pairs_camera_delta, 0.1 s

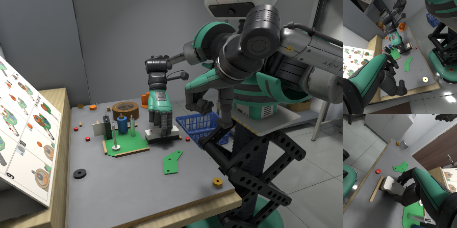R -29 55 767, -9 91 40, 25 41 -88, 31, tips 15 24 124, 24 69 125, 6 69 125, -10 43 56, -22 42 51. L 85 17 488, 0 90 43, 52 37 -77, 24, tips 16 -20 106, 16 -74 108, 6 -43 74, -10 -40 66, -22 -39 60. Base. Camera 440, -1 -90 -43

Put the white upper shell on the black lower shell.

R: position x=+0 y=-3 z=-2 grip=+1 thumb thumb_x=+0 thumb_y=-1 thumb_z=+0 index index_x=+0 index_y=+1 index_z=+0 middle middle_x=+0 middle_y=+1 middle_z=+0 ring ring_x=+0 ring_y=+0 ring_z=+0 little little_x=+0 little_y=+0 little_z=+0 | L: position x=+0 y=+0 z=+0 grip=+1 thumb thumb_x=+0 thumb_y=+0 thumb_z=+0 index index_x=+0 index_y=+0 index_z=+0 middle middle_x=+0 middle_y=+0 middle_z=+0 ring ring_x=+0 ring_y=+0 ring_z=+0 little little_x=+0 little_y=+0 little_z=-1 | base forward=+0 left=+0 turn_left=+0.0
